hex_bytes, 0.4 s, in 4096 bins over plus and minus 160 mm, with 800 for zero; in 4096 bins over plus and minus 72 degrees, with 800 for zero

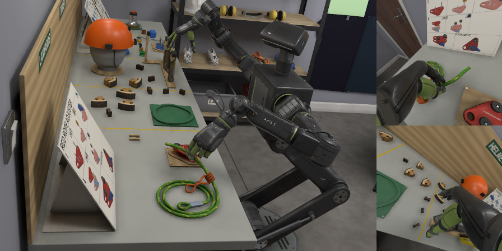R 40 578 1965, 0 100 -1, -100 0 -9, 96, tips 15 -12 123, 21 106 124, 4 106 125, -13 107 122, -28 104 102. L 101 717 1252, -32 92 22, 56 0 83, 5, tips 15 -33 125, 24 -53 126, 6 -53 127, -10 -43 56, -22 -42 51. Base. Camera 1659, 5 44 90, 99 -12 0

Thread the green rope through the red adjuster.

8008008008008008000008008008008008008008008008008008008008008008008648195E4757924910FFF800800800800800800800800800800800800800800800800800800
